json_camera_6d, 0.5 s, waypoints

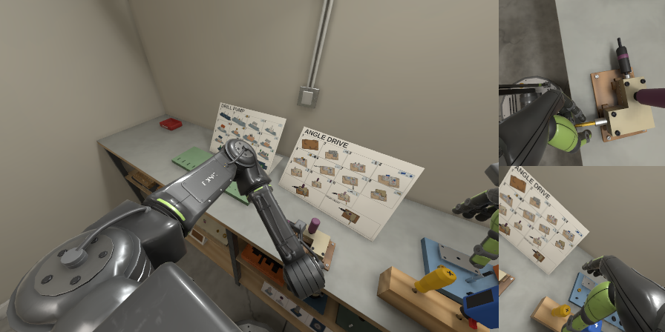R 408 124 308, 0 77 64, 58 -52 62, 96, tips 15 -12 123, 21 106 124, 4 106 125, -13 107 122, -28 104 102. L 188 321 516, 75 40 52, 65 -34 -68, 7, tips 14 -31 124, 15 -62 125, 7 -44 74, -10 -40 65, -22 -39 59. Base. Head 36 40. Camera 607, 0 -77 -64
{"right": {"position": [0.408, 0.124, 0.308], "rotation": [-0.814, -0.373, 0.446, 0.581, -0.522, 0.624], "gripper": 0.096, "thumb": [0.015, -0.012, 0.123], "index": [0.021, 0.106, 0.124], "middle": [0.004, 0.106, 0.125], "ring": [-0.013, 0.107, 0.122], "little": [-0.028, 0.104, 0.102]}, "left": {"position": [0.188, 0.321, 0.516], "rotation": [0.097, -0.850, 0.517, 0.651, -0.339, -0.679], "gripper": 0.007, "thumb": [0.014, -0.031, 0.124], "index": [0.015, -0.062, 0.125], "middle": [0.007, -0.044, 0.074], "ring": [-0.010, -0.040, 0.065], "little": [-0.022, -0.039, 0.059]}, "base": [0.000, 0.000, 0.000], "head": [0.620, 0.697]}

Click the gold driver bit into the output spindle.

{"right": {"position": [0.408, 0.124, 0.308], "rotation": [-0.814, -0.373, 0.446, 0.581, -0.522, 0.624], "gripper": 0.096, "thumb": [0.015, -0.012, 0.123], "index": [0.021, 0.106, 0.124], "middle": [0.004, 0.106, 0.125], "ring": [-0.013, 0.107, 0.122], "little": [-0.028, 0.104, 0.102]}, "left": {"position": [0.184, 0.323, 0.512], "rotation": [0.097, -0.850, 0.518, 0.651, -0.339, -0.679], "gripper": 0.007, "thumb": [0.014, -0.031, 0.124], "index": [0.015, -0.063, 0.125], "middle": [0.007, -0.043, 0.073], "ring": [-0.010, -0.040, 0.066], "little": [-0.021, -0.040, 0.059]}, "base": [0.000, 0.000, 0.000], "head": [0.622, 0.697]}
